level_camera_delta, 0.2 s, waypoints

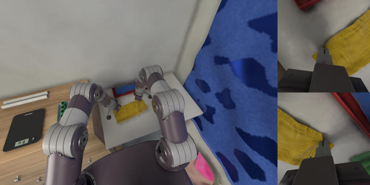R 5 808 549, -4 99 11, 32 -9 94, 2. L -172 805 462, 10 95 30, 94 1 -34, 2. Base. Head -20 52. Camera 832, 0 79 61, 100 0 0

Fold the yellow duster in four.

R500504500496500498498 L501503501495500501498 B500500500
